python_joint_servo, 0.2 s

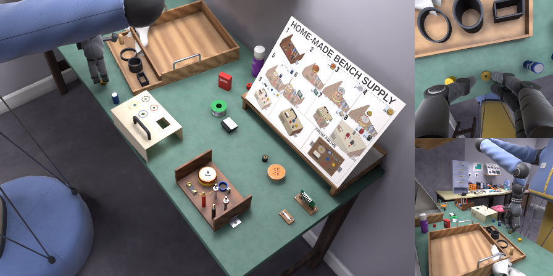R joints 96 -1 -114 116 -65 -5 -65, 482 170 48, 0 0 -100, 0 -100 0, 30, tips 0 -27 176, 15 25 178, -15 25 178. Torso joints 738. Base. Camera 608 -994 1159, 13 58 -80, 98 -22 0
arm.servo_j([1.675, -0.025, -1.994, 2.030, -1.142, -0.095, -1.129])
arm.gripper.move(0.030)
arm.move_thumb(0.000, -0.027, 0.176)
arm.move_index(0.015, 0.025, 0.178)
arm.move_middle(-0.015, 0.025, 0.178)
torso.move(0.738)
base.move(0.000, 0.000, 0.000)

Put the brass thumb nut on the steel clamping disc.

arm.servo_j([1.658, -0.024, -2.009, 2.017, -1.134, -0.112, -1.144])
arm.move_thumb(0.000, -0.027, 0.177)
arm.move_index(0.015, 0.026, 0.178)
arm.move_middle(-0.015, 0.025, 0.179)
